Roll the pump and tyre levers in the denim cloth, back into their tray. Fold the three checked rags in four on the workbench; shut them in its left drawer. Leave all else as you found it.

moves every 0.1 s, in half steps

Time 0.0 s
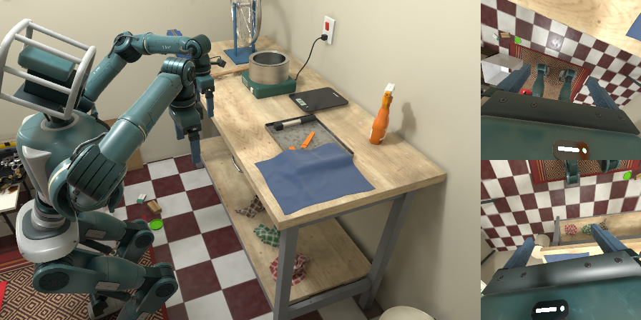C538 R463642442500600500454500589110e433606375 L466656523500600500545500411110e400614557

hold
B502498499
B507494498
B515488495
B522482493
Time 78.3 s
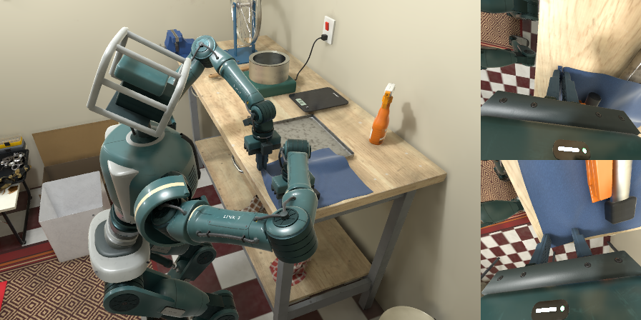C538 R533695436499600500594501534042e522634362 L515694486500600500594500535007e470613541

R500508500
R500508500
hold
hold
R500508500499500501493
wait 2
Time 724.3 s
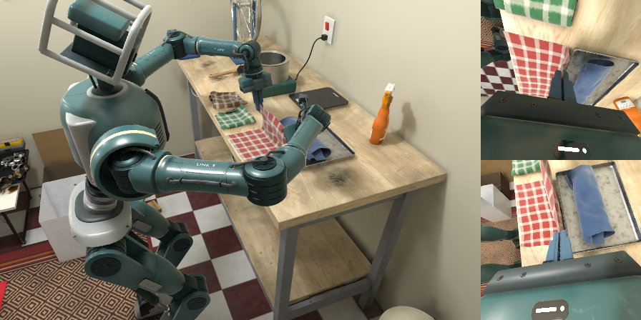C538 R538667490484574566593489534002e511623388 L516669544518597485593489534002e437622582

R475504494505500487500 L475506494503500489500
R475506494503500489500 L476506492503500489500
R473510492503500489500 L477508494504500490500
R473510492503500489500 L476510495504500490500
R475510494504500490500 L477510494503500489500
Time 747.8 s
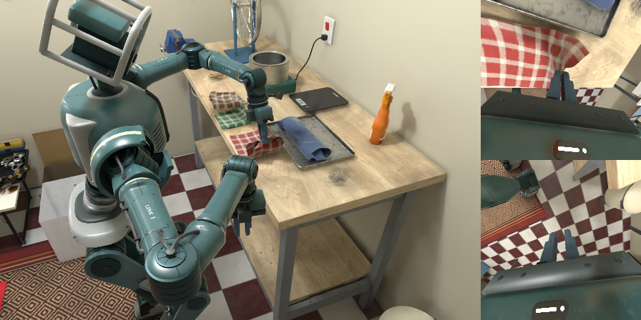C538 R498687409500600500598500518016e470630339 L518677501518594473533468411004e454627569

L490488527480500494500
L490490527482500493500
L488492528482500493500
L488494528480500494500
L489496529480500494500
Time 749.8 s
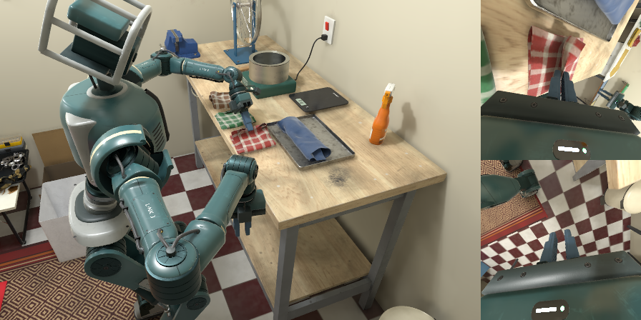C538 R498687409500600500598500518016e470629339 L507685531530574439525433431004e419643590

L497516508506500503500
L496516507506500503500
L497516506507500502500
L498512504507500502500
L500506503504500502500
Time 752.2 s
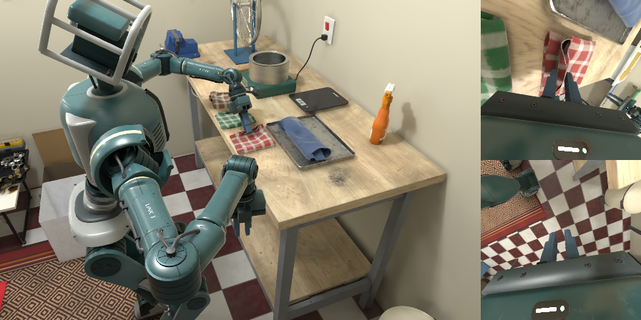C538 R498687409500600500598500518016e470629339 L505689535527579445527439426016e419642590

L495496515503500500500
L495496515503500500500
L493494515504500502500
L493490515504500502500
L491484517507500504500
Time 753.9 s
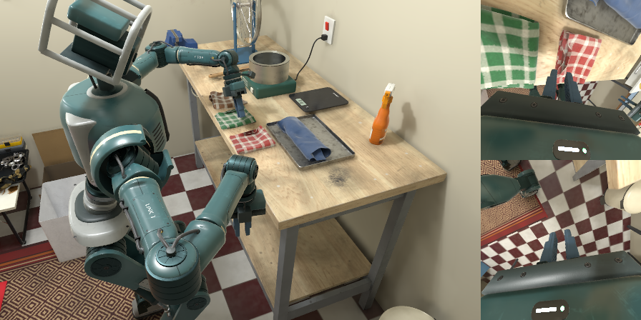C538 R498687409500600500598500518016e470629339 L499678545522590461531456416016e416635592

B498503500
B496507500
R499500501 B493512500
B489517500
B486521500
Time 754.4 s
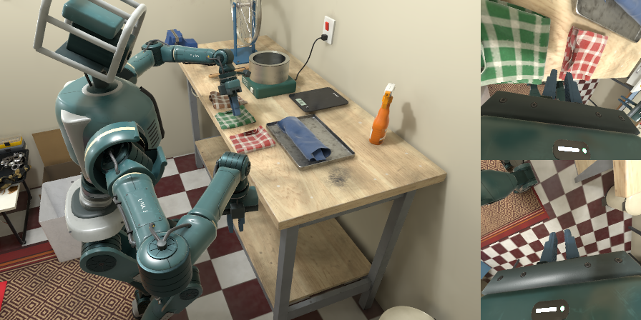C538 R492688414500600500598500518016e466629343 L493678549522590461531456416016e411635595

B484525500
B483529500
B481531500
B479534500
B478535500
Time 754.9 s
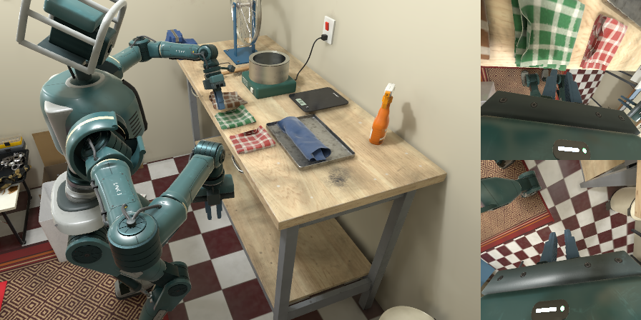C538 R476688426500600500598500518016e451629355 L477678562522590461531456416016e396635607

B477536500
B477536500
B478535500
B479535500
B479533500
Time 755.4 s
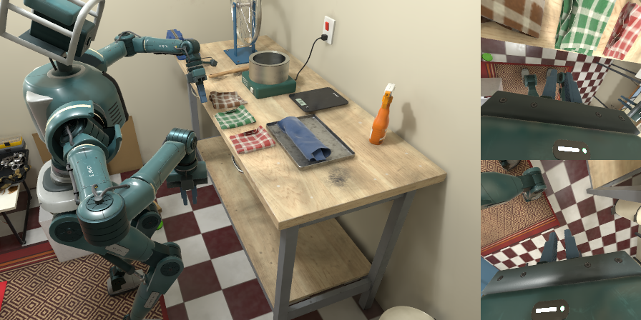C538 R458688441500600500598500518016e432629369 L459678576522589461531456416016e378635621

B481530500
B483527500
B486523500
B488519500
B490515500
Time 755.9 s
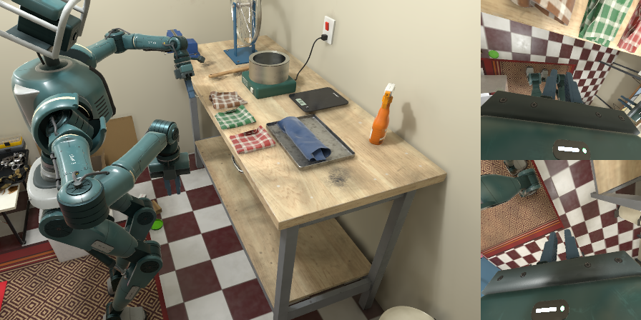C538 R446687450500600500598500518016e419629379 L446678585522589461531456416016e364635632

B493510500
B497505500
hold
hold
hold
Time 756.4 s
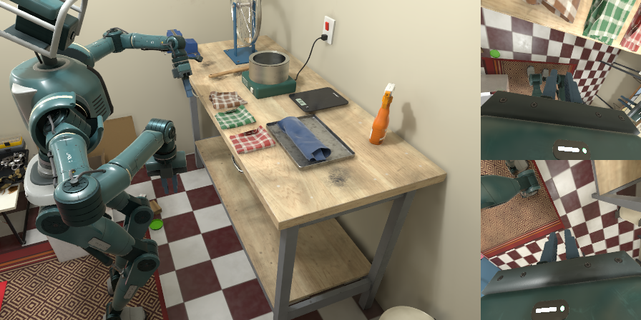C538 R444688451500600500598500518016e417629381 L445678587522589461531456416016e362635634

hold
L496502507500496500534
L490504513500492500500
L481506524499484499500
L474508536497478500500
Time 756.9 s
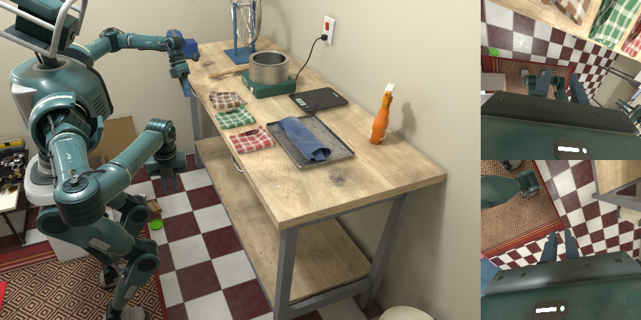C538 R444688451500600500598500518016e416629381 L442679591526589463538455419039e357635635

L467510546497474500500
L464512549497470500500
L462512550497468500500
L464510552497468500500
L464510552497470500500
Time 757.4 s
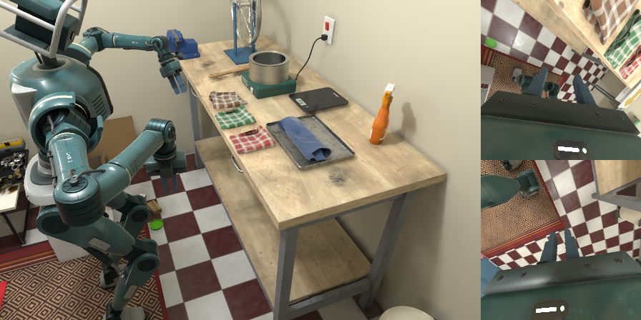C538 R444688451500600500598500518016e416629381 L432682605536588469560453435050e339634636

L464512552497470500500
L461512552497470500500
L462512553497468500500
L462512553497468500500
L461514552499470501500
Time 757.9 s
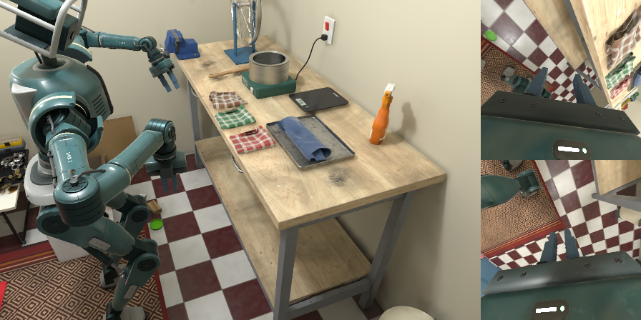C538 R444688451500600500598500518016e416629381 L421685619544587479576451457050e323632633

L461512552499470501500
L462512550497468500500
L462512553499468499500
L462512553499470499500
L465510547497472500500
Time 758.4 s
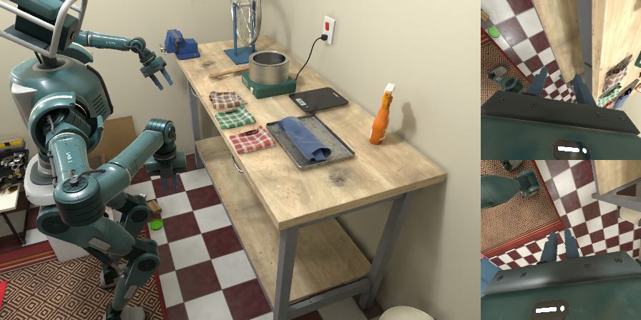C538 R444688451500600500598500518016e416629381 L411688632549587490584450480050e311629629

L469508540497476500500e475496488
L477506531500482500500e479502490
L487504518500490500500
L494502508500496500500
L497502503500498500500
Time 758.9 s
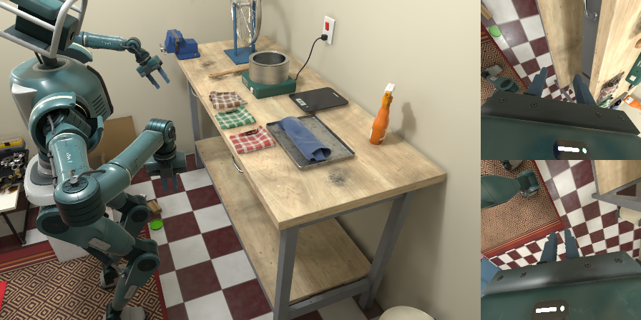C538 R444688451500600500598500518016e416630381 L406690640550586496586450493050e306628627

hold
hold
hold
L503502500
L507506502499498496500
L514510503497496491500
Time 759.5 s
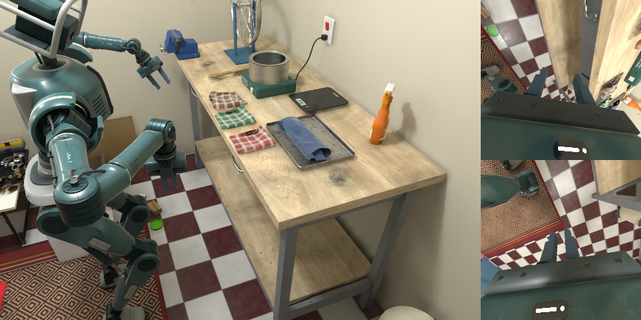C538 R444688451500600500598500518016e416630381 L407691640552585496585448494050e306628627

L523516506497494489500
L528522509497492486500
L531528512496490482500
L532530513496488479500
L532534516496486476500
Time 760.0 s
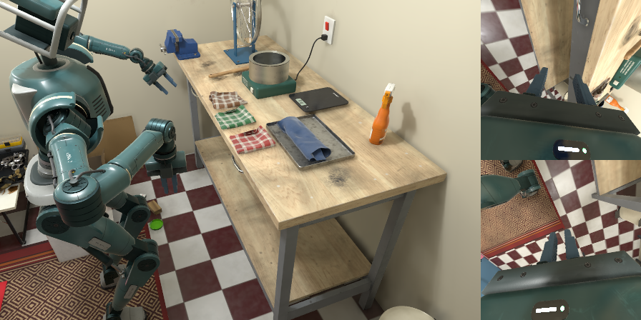C538 R444688451500600500598500518016e416630381 L414697642564577498577436502050e310630629

L531536520498484474500
L525536526501484475500
L518536527502482473500
L512536530503482472500
L504534530505482473500
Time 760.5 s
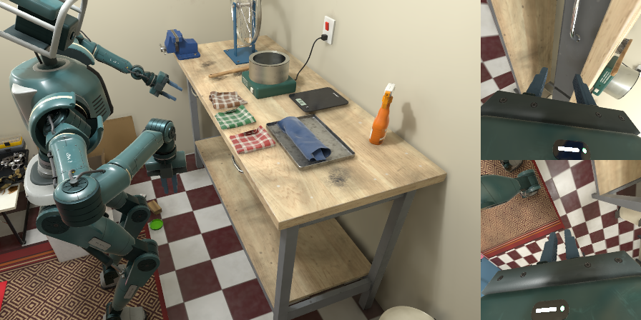C538 R444688451500600500598500518016e416630381 L421707649581559509557419513050e316632631

L497530531506482472500
L488524531508484473500
L484520527509486478500
L480516525510486479500
L478510521510488479500
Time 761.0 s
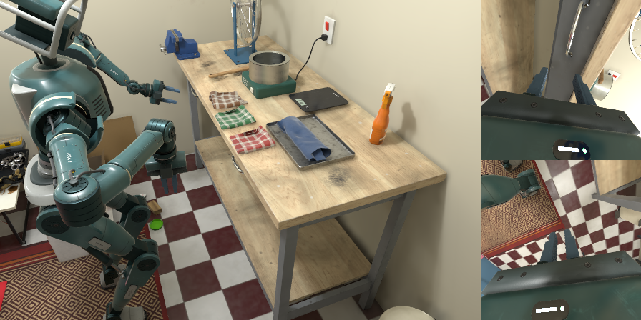C538 R444688451500600500598500518016e416630381 L417714657590535527533406513050e321636633

L478506518510490482500e517510506
L481506512509492486500e517508506
L484502510507494487500e513504505
L486500505504498490500
L489498505504498493500
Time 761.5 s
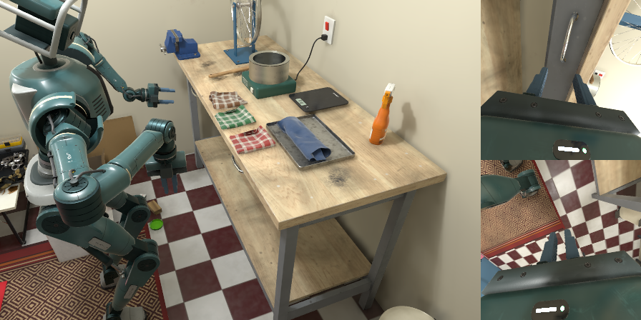C538 R444688451500600500598500518016e416630381 L412715660592522533520402508050e324638633

hold
hold
L503502503500500500490
L505502509
L511502514
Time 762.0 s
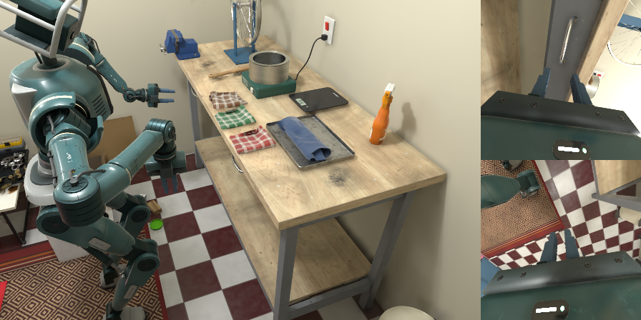C538 R444688451500600500598500518016e416630381 L413715661592521534519402507040e325639634

L517502520
L521502527
L522502532
L525504532
L525504532
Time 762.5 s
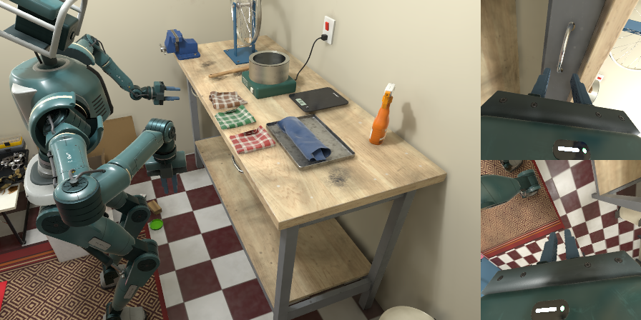C538 R444688451500600500598500518016e416630381 L419716669592521534519402507040e330641634

L522502532
L522502532
L522502529
L519504523
L511502517
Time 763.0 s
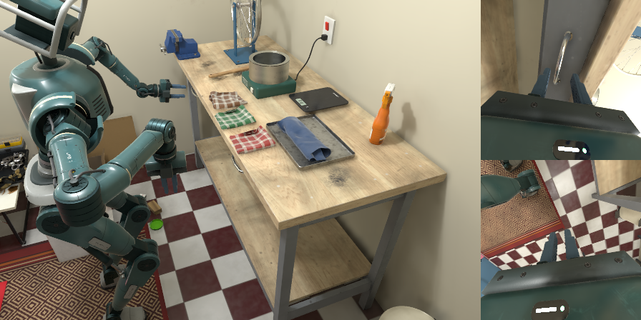C538 R444688451500600500598500518016e416630381 L425716677592521534519402507040e337644635

L507502510
L503500506
hold
hold
L503502500
L507504502
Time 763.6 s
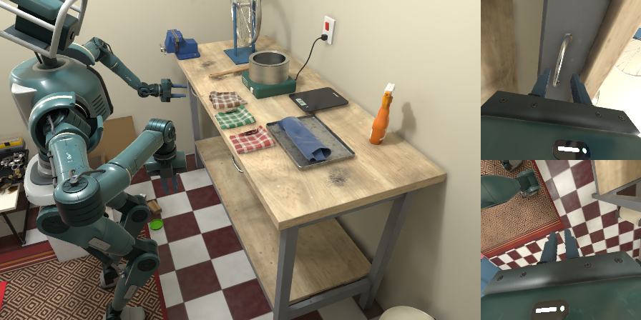C538 R444688451500600500598500518016e416630381 L426717678592521534519402507040e338644635

L513506502
L517508503
L521508505
L523508506
L521508508
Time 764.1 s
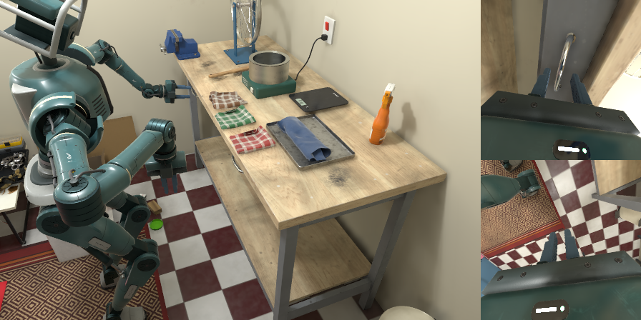C538 R444688451500600500598500518016e416630381 L431719679592521534519402507040e343647634

L521506508
L521504508
L520504506
L517504506
L517504506
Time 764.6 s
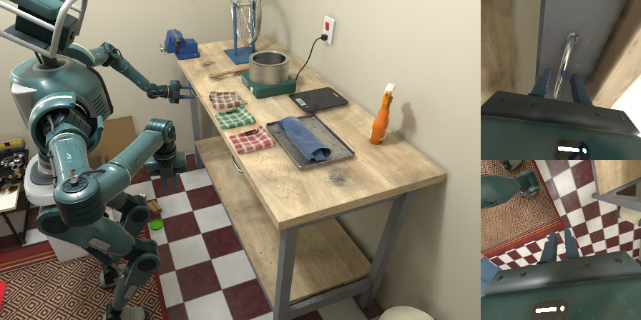C538 R444688451500600500598500518016e416630381 L437720681592521534519402507040e348650634

L513504505
L506502503
L501500501
L501500501
hold
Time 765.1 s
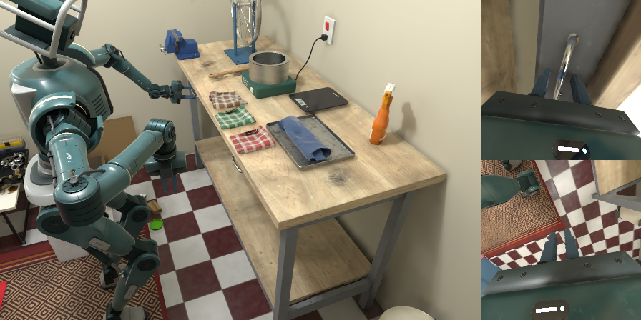C538 R444688451500600500598500518016e416630381 L438720682592521534519402507040e350651633

hold
L500500500499500501460
hold
hold
hold
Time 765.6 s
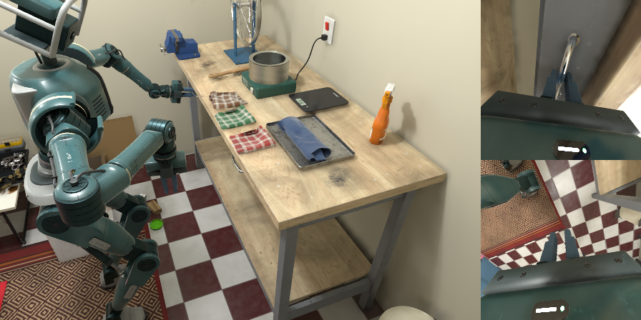C538 R444688451500600500598500518016e416630381 L438720682592521534520402508016e350651633

hold
hold
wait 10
L496498498
L493498498
L487498495
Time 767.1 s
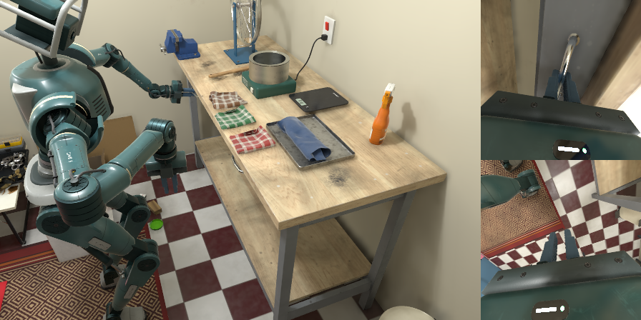C538 R444688452500600500598500518016e416630381 L438721682592521534520402507011e350650633

L482498493
L478498491
L475498491
L475498491
hold
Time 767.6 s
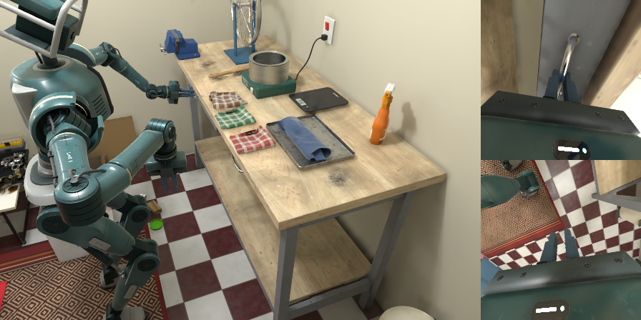C538 R444688452500600500598500518016e416630381 L435721680592521534520402507011e347649634

L489498497
L493498498
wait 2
L490498498
L485498495
L475498491
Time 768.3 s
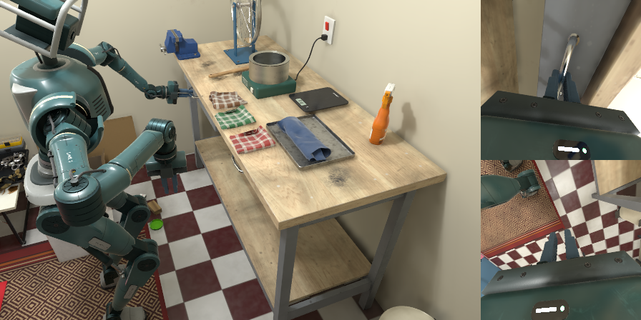C538 R444688451500600500598500518016e416630381 L433721680592521534520402507011e346649634

L466498488
L461498485
L458498485
L458498485
L458498485
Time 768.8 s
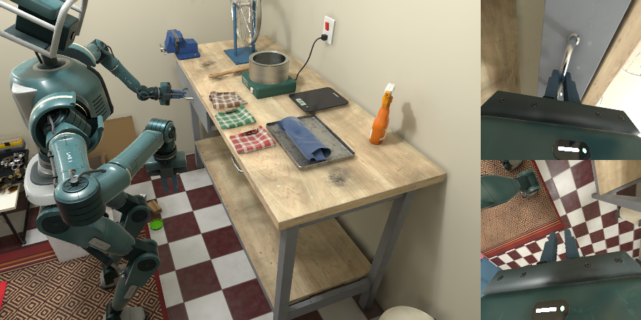C538 R444688451500600500598500518016e416630381 L423721676592521534520402507011e338646634

L456498484
L456498484
L456496484
L458496485
L458496485
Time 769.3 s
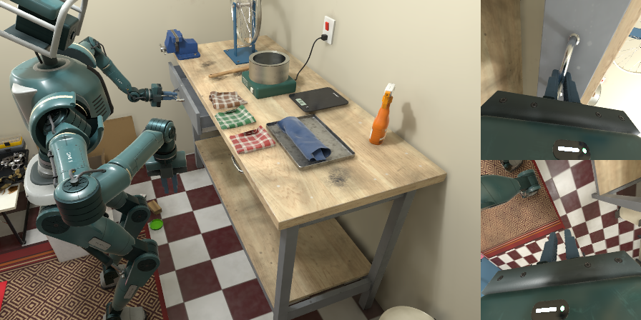C538 R444688452500600500598500518016e416630381 L412721672592522534520402507011e331643634

L458496485
L458496485
L458496485
L458496485499500499500
L458496485
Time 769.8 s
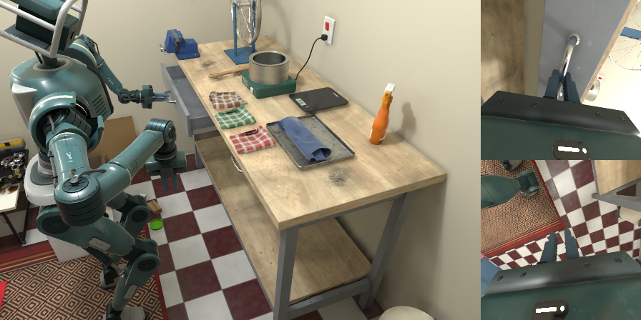C538 R444688452500600500598500518016e416630381 L402721668592522534520402507011e325640633

L461496488
L465496489
L473496492
L482494495
hold
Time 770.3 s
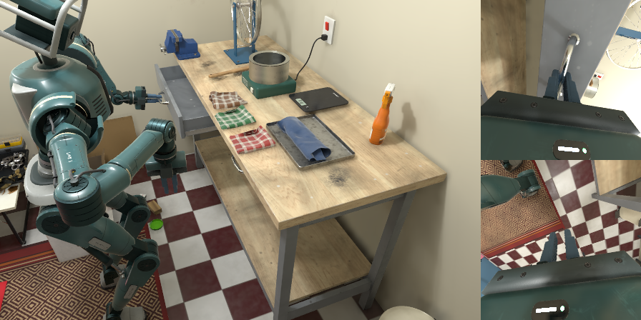C538 R444688451500600500598500518016e416630381 L394721665592521534520402507011e321639633

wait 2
L494496500
L490496498
L485494495
L479494495
L476494492
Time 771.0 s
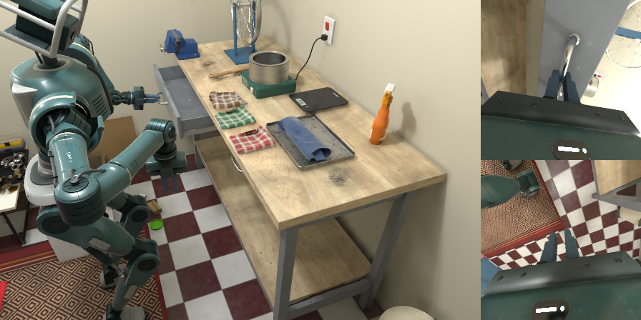C538 R444688452500600500598500518016e416630381 L392721665592521534520402507011e320638632

L473494492
L473494492
L473494492
L473494492
L472494491
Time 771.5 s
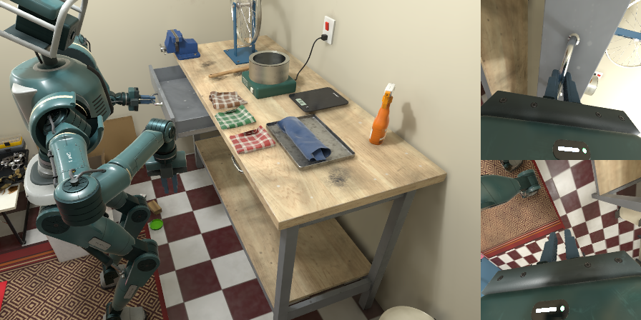C538 R444688452500600500598500518016e416630381 L386721662592521534520402507011e318637632

L472494491
L473494492
L475494494
L477494494
L483494497
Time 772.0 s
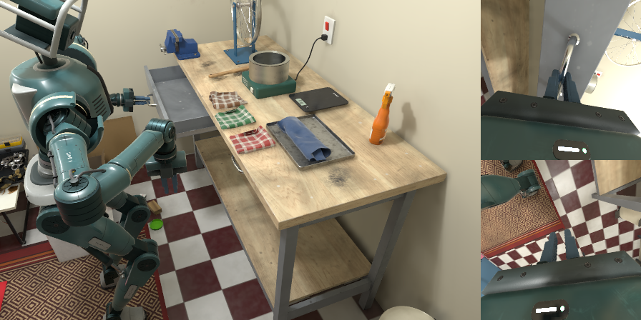C538 R444688452500600500598500518016e416630381 L380721660592521534520402507011e317636631

L489494500
L492494500
hold
hold
hold
L493494501
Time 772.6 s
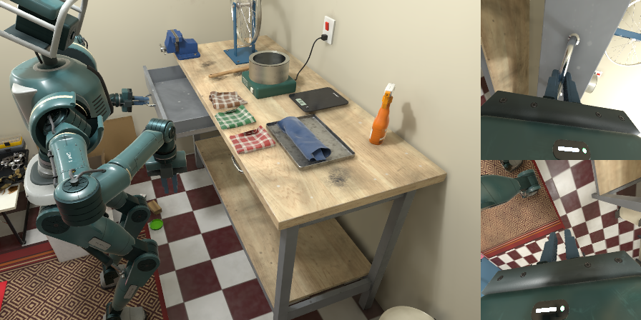C538 R444688452500600500598500518016e416630381 L379721660592521534520402507011e316635631

L489494500
L482494495
L477494494
L473492492
L473492492
